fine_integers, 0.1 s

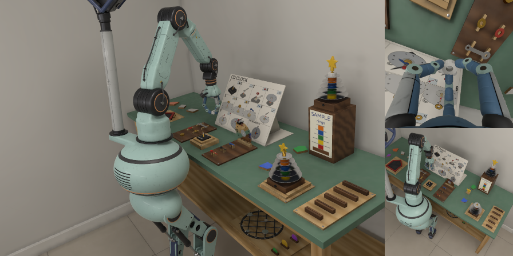R 401 35 107, -3 -2 -100, 39 92 -3, 26, tips 0 -19 146, 19 11 146, -18 11 146. Base. Camera -850 -1127 742, 62 68 -39, 68 -71 -15
40121,3511,10698,-6199,-30506,361,2551,0,-1931,14606,1940,1104,14568,-1768,1063,14563,0,0,0

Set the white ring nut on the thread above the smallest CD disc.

37353,-2114,12084,-6163,-30388,516,1065,0,-931,14191,729,340,13975,-583,326,13964,3,-11,1
